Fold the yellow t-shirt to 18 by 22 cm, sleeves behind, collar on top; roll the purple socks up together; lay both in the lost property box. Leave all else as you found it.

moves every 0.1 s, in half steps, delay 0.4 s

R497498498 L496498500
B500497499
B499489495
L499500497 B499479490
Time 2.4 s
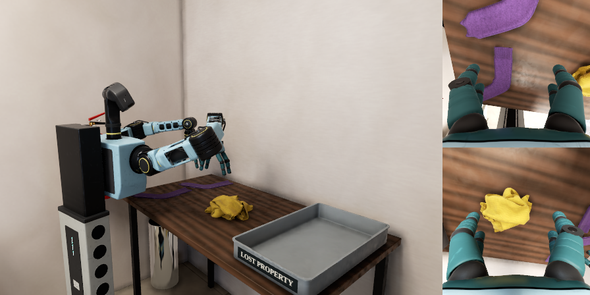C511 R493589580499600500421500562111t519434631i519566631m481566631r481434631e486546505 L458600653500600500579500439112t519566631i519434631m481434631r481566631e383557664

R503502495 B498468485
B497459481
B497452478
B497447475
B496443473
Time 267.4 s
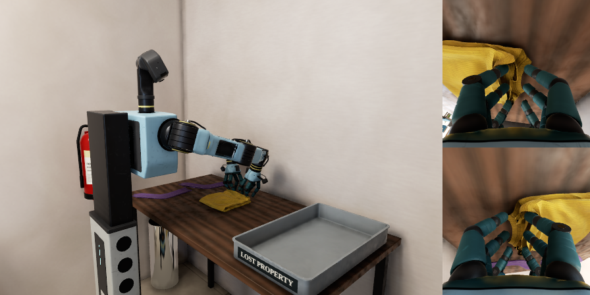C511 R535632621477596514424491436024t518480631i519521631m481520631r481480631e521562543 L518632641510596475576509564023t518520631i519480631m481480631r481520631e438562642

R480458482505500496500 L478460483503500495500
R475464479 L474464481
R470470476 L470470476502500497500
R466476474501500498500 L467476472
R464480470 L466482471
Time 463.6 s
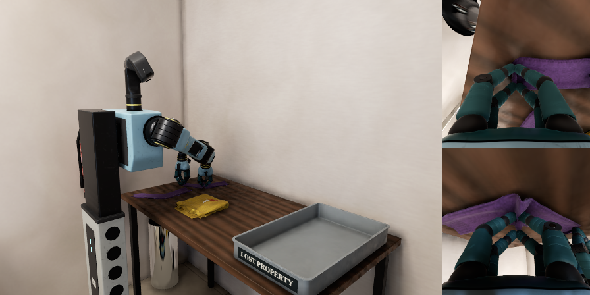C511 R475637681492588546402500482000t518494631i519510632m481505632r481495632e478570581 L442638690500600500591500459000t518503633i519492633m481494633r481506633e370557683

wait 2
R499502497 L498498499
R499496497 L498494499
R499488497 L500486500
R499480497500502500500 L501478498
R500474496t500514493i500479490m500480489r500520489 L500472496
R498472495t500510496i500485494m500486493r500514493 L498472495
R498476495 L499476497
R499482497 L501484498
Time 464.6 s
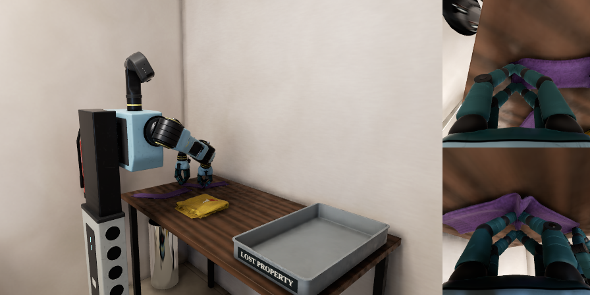C511 R475636682492588546402500483000t518494631i519510632m481505632r481495632e479570581 L442637691500600500591500459000t518502632i519492633m481495633r481505632e370556683

R499490497 L501490498t500500499i500503498m500502498r500499499
Lt500502499m500501498
hold
Lt500499499i500505498m500503498r500497498
Lt500496498i500508497m500507497r500494497
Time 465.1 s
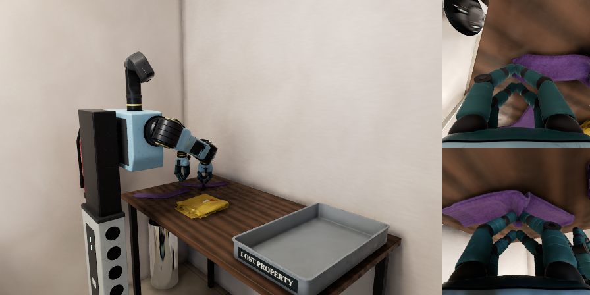C511 R475631681492588546401500483000t518494632i519510632m481506632r481495632e481569580 L442632690500600500591500459000t518502632i519492633m481495633r481505632e369555683

Lr500493497
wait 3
Lr500494497
Lt500497498i500506497m500506497
hold
hold
L502500497i500506497
L505502496t500501499i500502498m500502498r500499498
L507502495t500511501i500491500m500491500r500509500
L510502494t500518500i500483500m500483500r500518500
L510502494t500517500i500482500m500482500r500518500
L510502494
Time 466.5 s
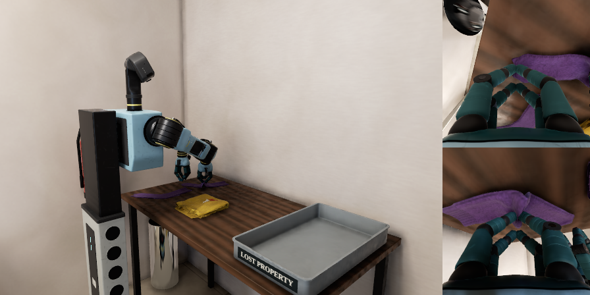C511 R475631681492588546401500483000t518494632i519510632m481506632r481495632e481569580 L442632690500600500591500459000t518506631i519493631m481494632r481506631e369555683

L510502494i500494500r500506500
L510502494t500501500m500498500
L508502493
L507502495t500499500i500501500m500501500r500499500
L507500495i500501500r500499500
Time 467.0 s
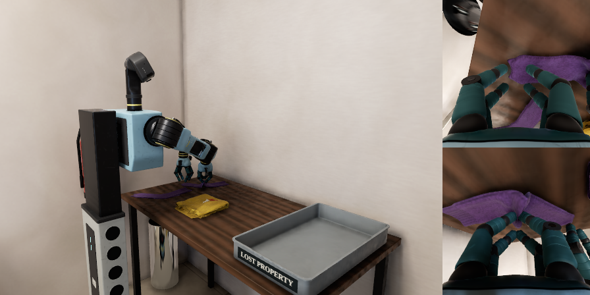C511 R475631681492588546401500483000t518494632i519510632m481506632r481495632e481569580 L444633690500600500591500459030t518524631i519477631m481477631r481523631e371555683

L510500494
L510502494
L510502494
L510502494501500503500
L508502493
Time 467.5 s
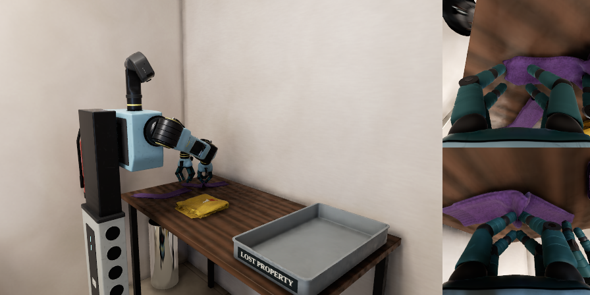C511 R475631681492588546401500483000t518494632i519510632m481506632r481495632e481569580 L446634689500600500591500459032t518524631i519476631m481476631r481524631e373556683

hold
hold
hold
L501506498499500497500
L501514498500500496500
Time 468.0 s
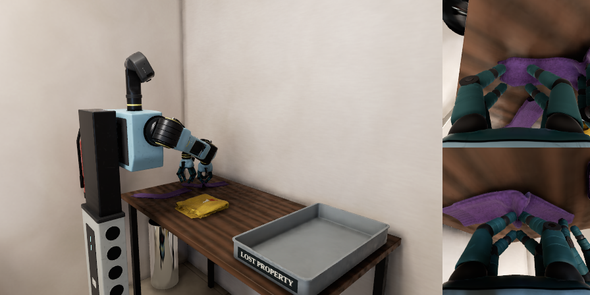C511 R475631681492588546401500483000t518494632i519510632m481506632r481495632e481569580 L449635688499600500591501459032t518524631i519476631m481476631r481524631e376557683

hold
L499506497
hold
hold
hold
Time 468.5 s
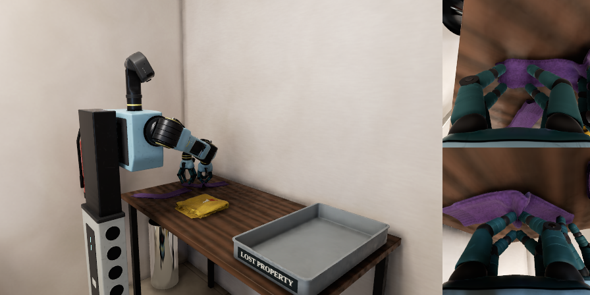C511 R475631681492588546401500483000t518494632i519510632m481506632r481495632e481569580 L449636689500600500591500459032t518524631i519476631m481476631r481524631e376557683

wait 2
L499502497
L499506497
L499508497
L499508497
L499508497499500502500
L499506497
L499498497500500500500
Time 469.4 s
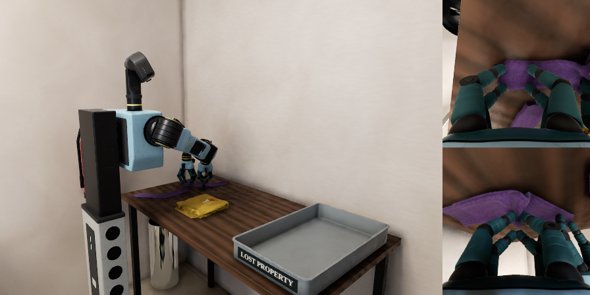C511 R475631681492588546401500483000t518494632i519510632m481506632r481495632e481569580 L449637689501600500591499459032t518524631i519476631m481476631r481524631e376558683

hold
hold
hold
hold
hold
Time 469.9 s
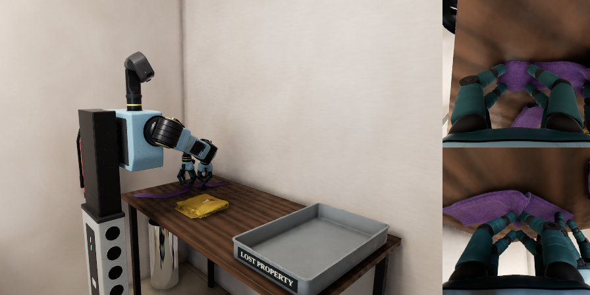C511 R475631681492588546401500483000t518494632i519510632m481506632r481495632e481569580 L449639688500600500591500459032t518524631i519476631m481476631r481524631e377558682

Lt500497500i500504500m500504500r500496500
L501500498t500496500i500505500m500505500r500495500
L502502497t500496500i500505500m500505500r500495500
L505502496t500496500i500505500m500505500r500495500
Lt500496500i500505500m500505500r500495500
L505502496t500496500i500505500m500505500r500495500
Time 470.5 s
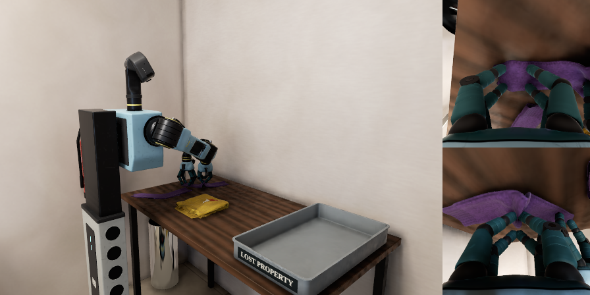C511 R475631681492588546401500483000t518494632i519510632m481506632r481495632e481569580 L449638688500600500591500459029t518523631i519477631m481477631r481523631e376558682

L505502496t500496500i500505500m500505500r500495500
L505504496t500496500i500505500m500505500r500495500
L503504495t500496500i500505500m500505500r500495500
L503502495t500496500i500505500m500505500r500495500
L503504495t500496500i500505500m500504500r500495500
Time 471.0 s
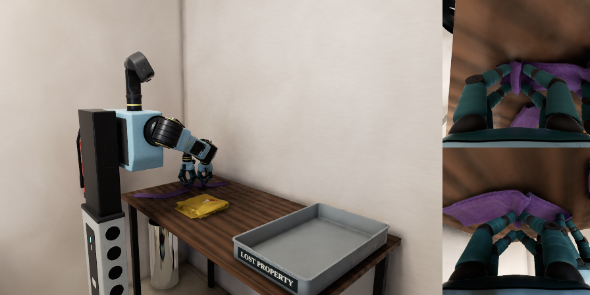C511 R475631681492588546401500483000t518494632i519510632m481506632r481495632e481569580 L450639688500600500591500459016t518517631i519484631m481484631r481516631e377559682

L503504495t500496500i500505500m500504500r500495500
L503504495t500496500i500505500m500504500r500495500
L503504495t500496500i500505500m500505500r500495500
L505504496t500495500i500505500r500494500
Lt500494500i500502500m500501500r500494500
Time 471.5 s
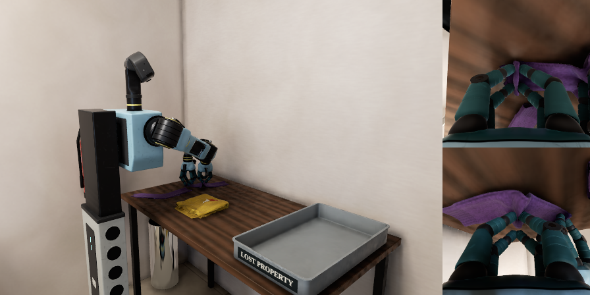C511 R475631681492588546401500483000t518494632i519510632m481506632r481495632e481569580 L451639688501600500591499459004t518511631i519491631m481490631r481510631e378559682

L502504497t500499499i500502499m500501499r500493499
Lt500493497i500511495m500511496r500490495
Lt500487494i500521490m500521491r500481490
L499504497t500481491i500528484m500530484r500474484
Lt500481490i500528484
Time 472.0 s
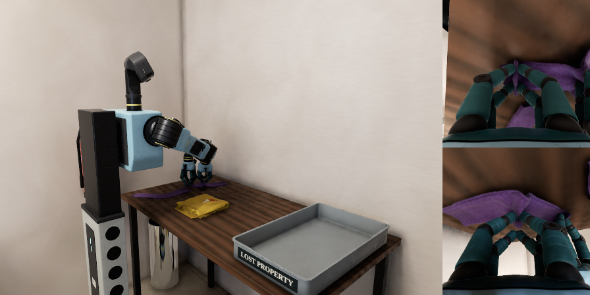C511 R475631681492588546401500483000t518494632i519510632m481506632r481495632e481569580 L452638687500600500591500459001t518508632i519491633m481489632r481507633e379559682

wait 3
R501492498 L499494497
R503486499500498500500 L501482498500498500500
R503474502500496500500 L500466500502496501500
R503466502500494500500 L498452499502494501500
R499458502500494500500 L496444500502494501500
R496458502500492500500 L495442502500494500500
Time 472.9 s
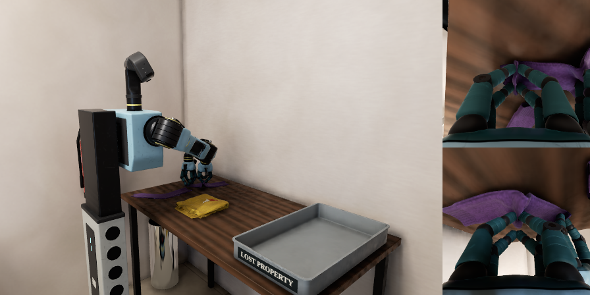C511 R475631681492588546401500483000t518494632i519510632m481506632r481495632e481569580 L452638687500600500591500459000t518509632i519492632m481490632r481506632e379559682

R492456502500492500500 L492442502500492500500
R488454505500490500500 L486444501499492502500
R484454505500492500500 L482446499499490502500
R479454504502492501500 L477448496500490500500
R476454502502492501500 L472448496500490500500
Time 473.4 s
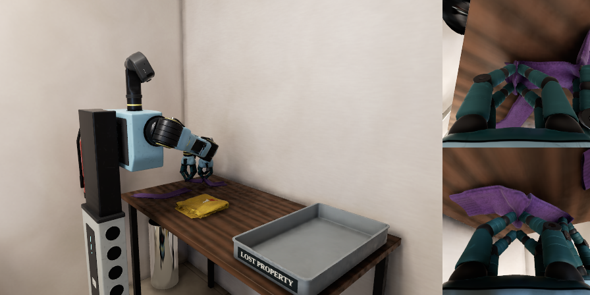C511 R475624682490588546402500479000t518494632i519510632m481506632r481495632e482566581 L451629688500600500593500463000t518509632i519492632m481490632r481506632e377555683

R473456503500490500500 L470452497500492500500
R476462502 L474462497499494502500
R481472501500494500500 L480474495499496502500
R489484499 L489486496
hold
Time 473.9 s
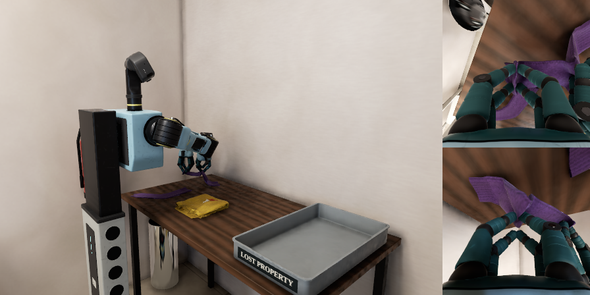C511 R472614684487588545404500473000t518494632i519510632m481506632r481495632e483562582 L447617688500600500595500469000t518509632i519492632m481490632r481506632e371551684

L499496497
hold
hold
hold
L499498497
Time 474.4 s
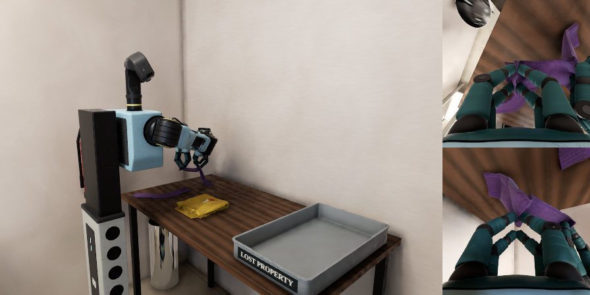C511 R468609685485588544405500469000t518494632i519511632m481506632r481495632e482560584 L443612688500600500596500472000t518509632i519492632m481490632r481506632e367549684

R500488496e499486502 L499490497e503488499
R500472496e499470502 L499474497e503472499
R500452496e499454502 L499454497e502456501
R498440495e499448502 L500440496e502450501
R498440495e499448502 L500440496e502450501
R500448496e496452502 L499448497e503454499
R500454496e496452502 L499452497e503454499
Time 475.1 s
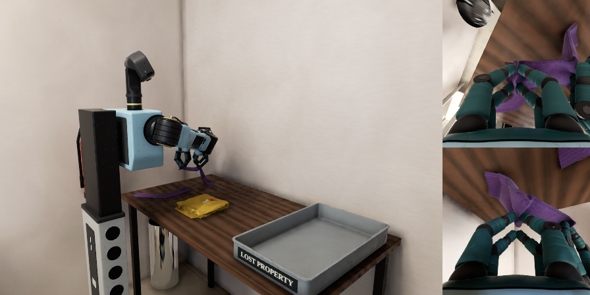C511 R468607685485588544405500469000t518494632i519511632m481506632r481495632e482558584 L443610688500600500596500472000t518509632i519492632m481490632r481506632e367547684

R499458497e495452502 L499456497e503454499
R499466497e495458502 L499466497e503460499
Re493474501
hold
hold
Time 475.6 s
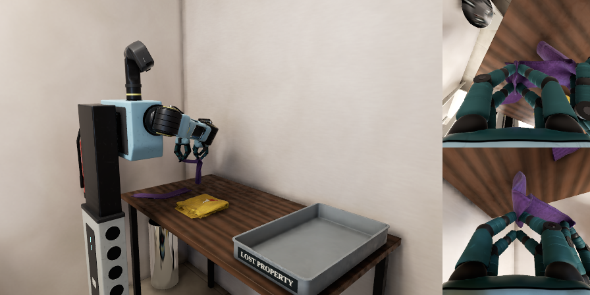C511 R468595685485588544405500469000t518494632i519511632m481506632r481495632e482547583 L443598688500600500596500472000t518509632i519492632m481490632r481506632e367536684

R500498496
hold
hold
hold
B500496500
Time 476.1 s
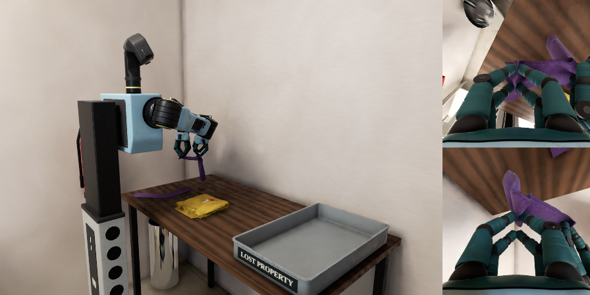C511 R468591685485588544405500469000t518494632i519511632m481506632r481495632e482542584 L443594688500600500596500472000t518509632i519492632m481490632r481506632e367531684

B500484500
B500470500
B500463500
B500468499
B500482499
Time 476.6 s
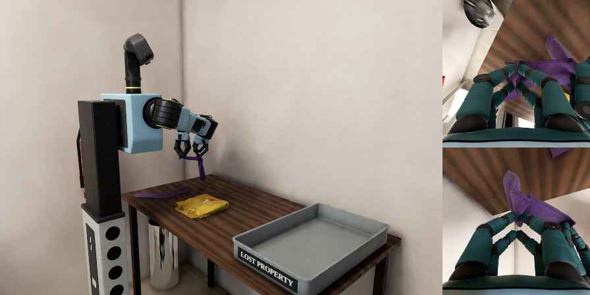C511 R468591685485588544405500469000t518494632i519511632m481506632r481495632e482542583 L443594688500600500596500472000t518509632i519492632m481490632r481506632e368531684

hold
R482502515499500497500
hold
hold
hold
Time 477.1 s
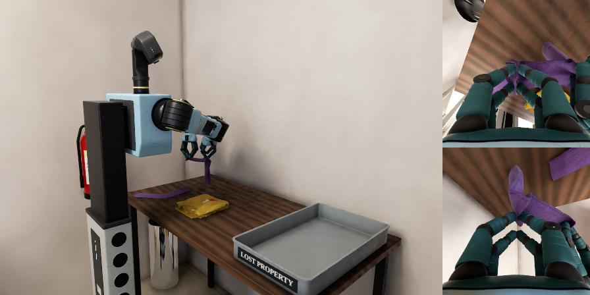C511 R480591671485588545405499469000t518494632i519511632m481506632r481495632e492542572 L455593674499600501596501472000t518509632i519492632m481490632r481506632e377531672

R508496486
hold
hold
hold
hold
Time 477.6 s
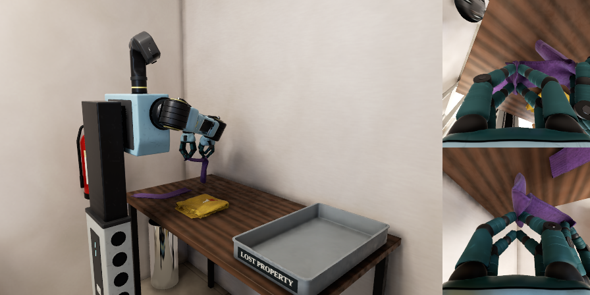C511 R478591674486588545405500469000t518494632i519511632m481506632r481495632e492542572 L453594677500600500596500472000t518509632i519492632m481490632r481506632e377531673

hold
hold
hold
hold
hold
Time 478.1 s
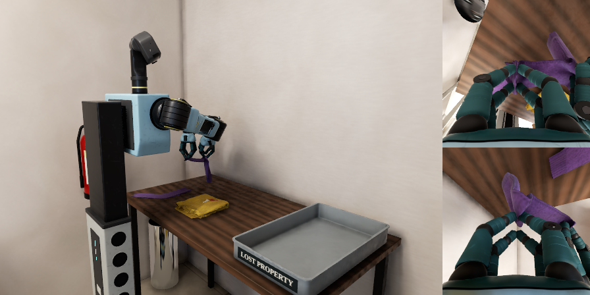C511 R477591674486588545405500469000t518494632i519511632m481506632r481495632e492542572 L453594677500600500596500472000t518509632i519492632m481490632r481506632e377531672

R489498496 L489500496
R481498494500498500500 L479498493500498500500
R465500492500496500500 L465498489500496500500
R454500492500494500500 L453498489500494500500
R447500493500494500500 L447500488500492500500
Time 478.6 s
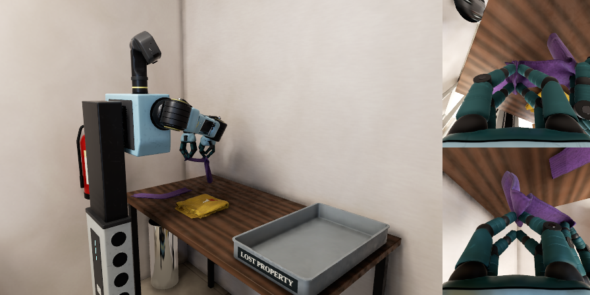C511 R478591673486588545405500469000t518494632i519511632m481506632r481495632e492542572 L453594677500600500596500472000t518509632i519492632m481490632r481506632e377531672

R445502492500492500500 L444500489
R445502492 L447500488500494500500
R445502492500494500500 L447500488502494501500
R445500492502494501500 L447500488501492503500
R449500492502492501500 L447498488499494502500
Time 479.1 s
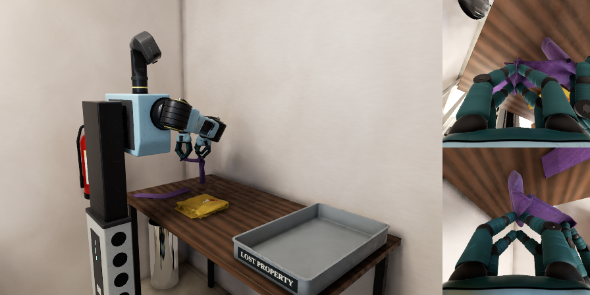C511 R470592673485588544406500467000t518494632i519511632m481506632r481495632e491543572 L446594675500600500597500475000t518509632i519492632m481490632r481506632e369530671

R458500492 L456498489499494502500
R469500494499496502500 L468498491
L483500493
R493498496 L493500496
hold
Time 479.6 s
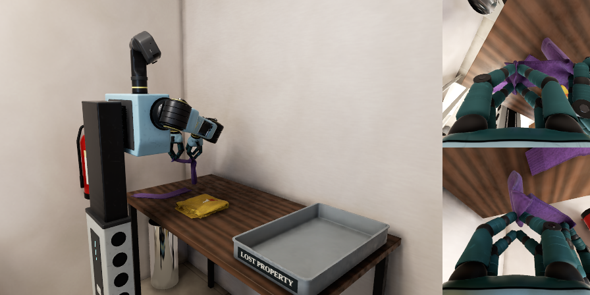C511 R459592672482588544407500462000t518494632i519511632m481506632r481495632e488544573 L434594673500600500598500480000t518509632i519492632m481490632r481506632e358528668

hold
hold
R498498495501500498500
hold
hold
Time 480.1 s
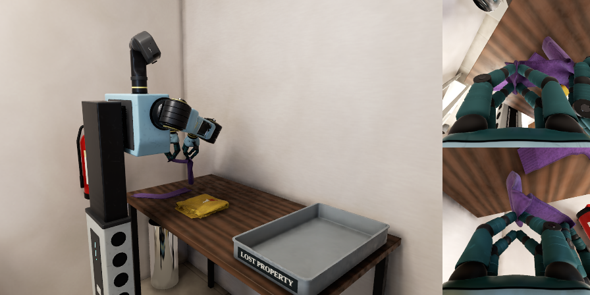C511 R455592671481588543408499461000t518494632i519511632m481506632r481495632e487544573 L430595672500600500598500481000t518509632i519492632m481490632r481506632e355527666

hold
hold
R499498497
hold
hold
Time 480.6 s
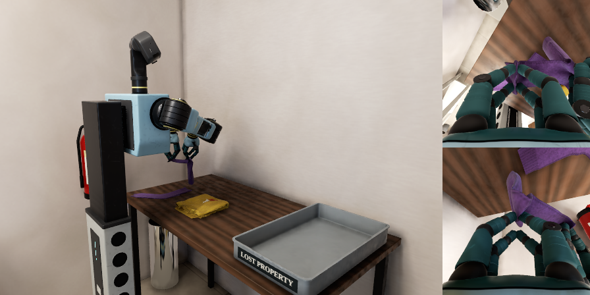C511 R454592671482588543408500461000t518494632i519511632m481506632r481495632e487545573 L430595672500600500598501481000t518509632i519492632m481490632r481506632e354527666

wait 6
R498500499 L498498499 B500499500
R496500502 L494498503 B500496500
R493498505 L492498507 B500494500
R493496505 L493498505 B500494500
hold
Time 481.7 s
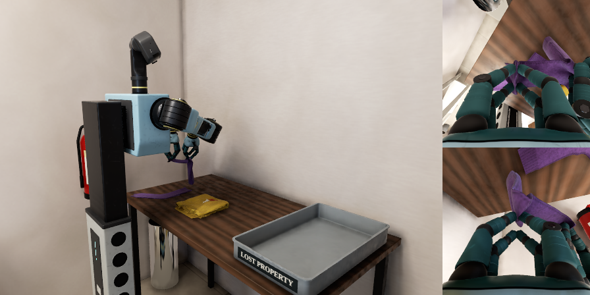C511 R454592671481588543408500461000t518494632i519511632m481506632r481495632e487544573 L430595672500600500598501481000t518509632i519492632m481490632r481506632e355527666

hold
L496500502
hold
hold
R501498494
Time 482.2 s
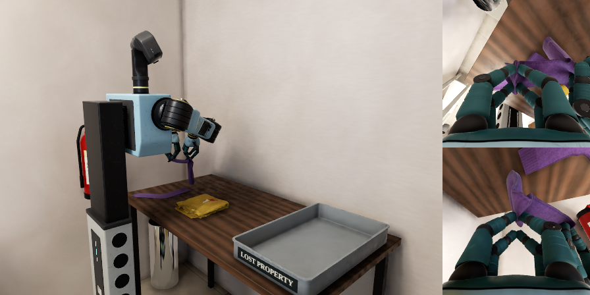C511 R455592671481588543408500461000t518494632i519511632m481506632r481495632e486544573 L430594672499600500598501481000t518509632i519492632m481490632r481506632e355527664

hold
hold
L499498497
hold
hold
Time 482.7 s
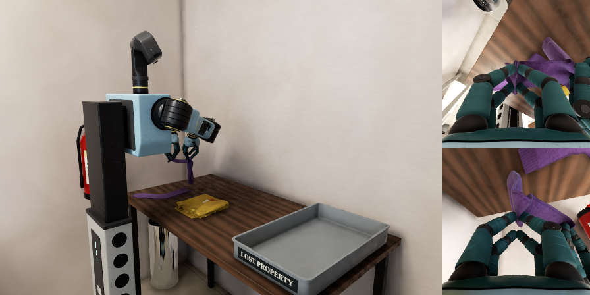C511 R455592671481588543408500461000t518494632i519511632m481506632r481495632e486544573 L430595672499600500598501481000t518509632i519492632m481490632r481506632e355527664

hold
hold
hold
R494502490 L494502490
R488508481 L487508483
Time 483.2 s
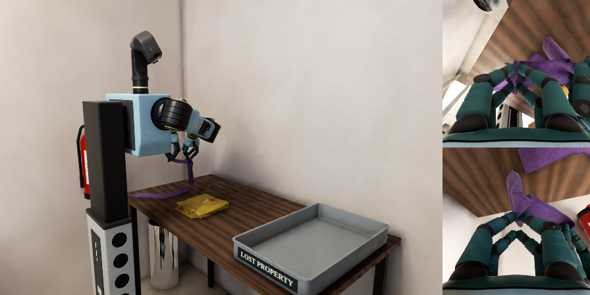C511 R454592671481588543408500461000t518494632i519511632m481506632r481495632e485544573 L430595672500600500598501481000t518509632i519492632m481490632r481506632e355527664

R477516471 L479516472
R472520464 L472520464
R469526462 L467526461
R469530462 L466528462
R468532463 L467532465
R469536466 L470536467
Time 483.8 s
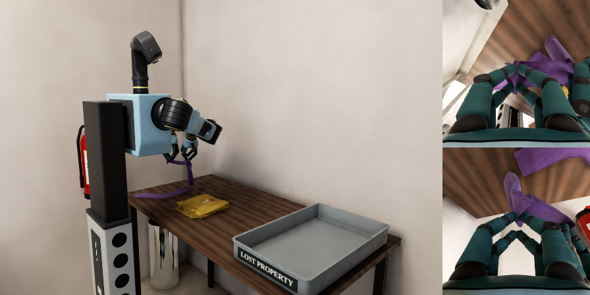C511 R452594668482588543408500461000t518494632i519511632m481506632r481495632e487545572 L427596669500600500598500481000t518509632i519492632m481490632r481506632e353527663

R469538469 L472538468
R471540470 L469540469
R471540470 L470538472
R471540470 L470540472
R470540472 L470540472
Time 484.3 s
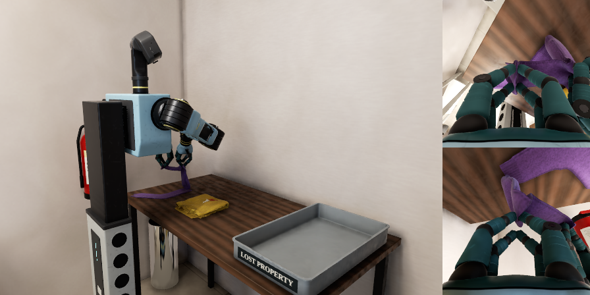C511 R445601661482588544408500461000t518494632i519511632m481506632r481495632e490551568 L421604662500600500598500481000t518509632i519492632m481490632r481506632e348526660

R470540472 L470540472
R470540472 L470538472
R471540470 L470540472
R471540470 L470540472
R471540470 L470540472
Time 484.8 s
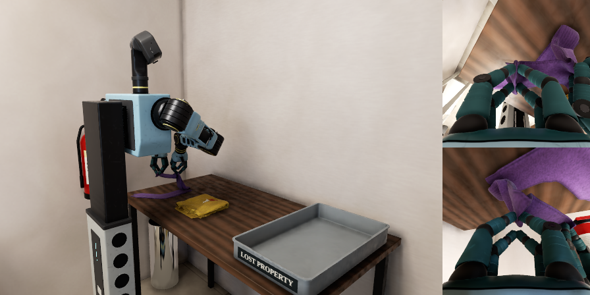C511 R439611655482588543408500461000t518494632i519511632m481506632r481495632e489556566 L414613656500600500598500481000t518509632i519492632m481490632r481506632e345526658

R470540472 L470538472
R470540472 L470538472
R470540472 L471540470
R473538471 L473538471
R477532476 L477532476
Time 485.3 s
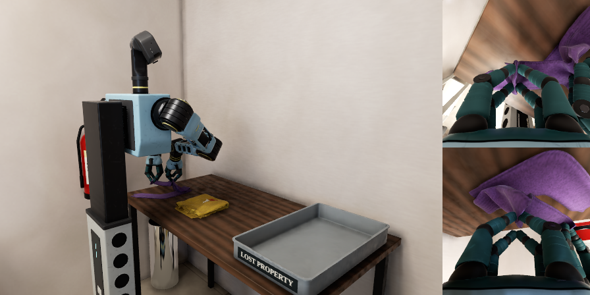C511 R433620649482588543408500461000t518494632i519511632m481506632r481495632e487561563 L408622650500600500598500481000t518509632i519492632m481490632r481506632e344526657

R483522481 L485522482
R493512489 L491512488
R497504494
hold
hold
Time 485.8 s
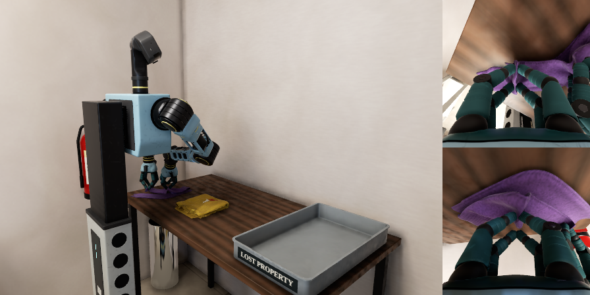C511 R427628644482588544408500461000t518494632i519511632m481506632r481495632e485566561 L402630645500600500598500481000t518509632i519492632m481490632r481506632e344527657

hold
hold
R499500497
R501500498
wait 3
R500498500 L500498500
R503498502 L503498502 B497500500
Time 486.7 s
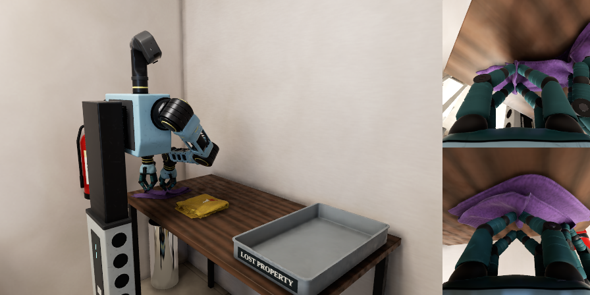C511 R426629643482588543408500461000t518494632i519511632m481506632r481495632e484566560 L401631644500600500598500481000t518509632i519492632m481490632r481506632e344528657

R508498507 L509498508 B494499500
R512498511 L512498511 B491499500
R517498514 L517498514 B489499500
R521498519 L521500519 B487498500
R522498522 L522500522 B486498500
R524498523 L524498523 B486498500
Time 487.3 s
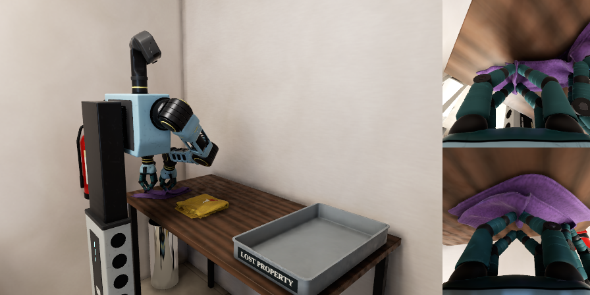C511 R426629643481588543408500461000t518494632i519511632m481506632r481495632e483566560 L401631644500600500598500481000t518509632i519492632m481490632r481506632e344528657

R524498523 L524498523 B486498500
R523498520 L522498522501500498500 B487498500
R521498516 L521498516 B489499500
R516498512 L515498513 B492499500
R511500509 L509500508 B495499500
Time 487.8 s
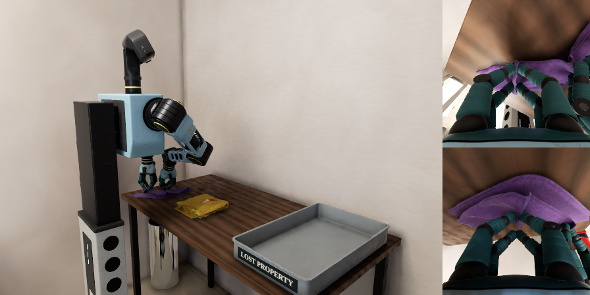C511 R426629643481588543408500460000t518494632i519511632m481506632r481495632e478565556 L401631644499600500598501481000t518509632i519492632m481490632r481506632e342530653

L505500503
hold
hold
hold
hold
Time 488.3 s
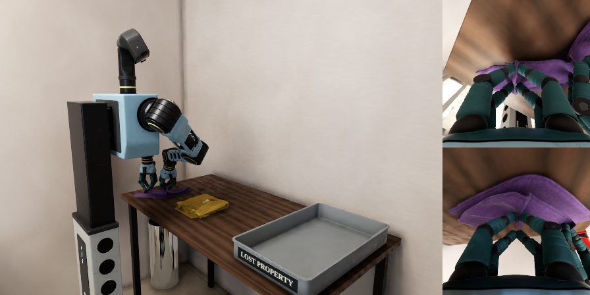C511 R426629643481588543408500461000t518494632i519511632m481506632r481495632e473563554 L401631644500600500598500481000t518509632i519492632m481490632r481506632e340531651

R498500495502502501500 L498500495
R497504494503506502500 L498502492
R496508491504510505500 L497506489
R494510490506512506500 L495508488
R494510490506512506500 L494508487500498500500
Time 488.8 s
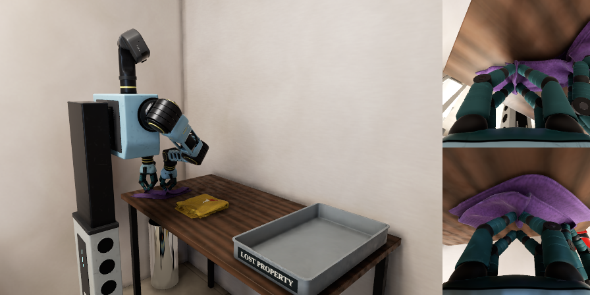C511 R426630643482588543408500461000t518494632i519511632m481506632r481495632e473563554 L402631644500600500598500481000t518509632i519492632m481490632r481506632e340531651

R494512490508514507500 L494508487
R493512489508514507500 L494510485
R494512487508514507500 L494510485
R494508490506510506500 L494508487
R496506491504508505500 L496504491
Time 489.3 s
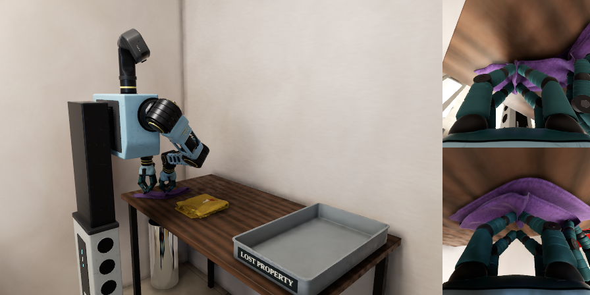C511 R426632642482586548405498468000t518494632i519511632m481506632r481495632e474566552 L401633642500600500598500482000t518509632i519492632m481490632r481506632e340532651

hold
hold
hold
hold
hold
